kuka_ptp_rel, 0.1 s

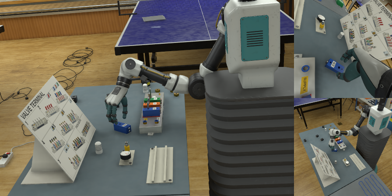R joints 25 -1 93 28 -92 -47, 524 -137 57, 0 0 -100, 59 81 0, 44, tips 14 18 125, 23 77 126, 6 77 125, -10 41 66, -21 39 59. Torso joints 372. Base. Camera 221 1525 795, 10 -93 -36, -99 -7 -9

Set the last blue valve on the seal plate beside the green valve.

PTP_REL {A1 -0.35, A2 0.00, A3 -0.72, A4 0.00, A5 0.94, A6 -0.51}
GRIP(43.8)
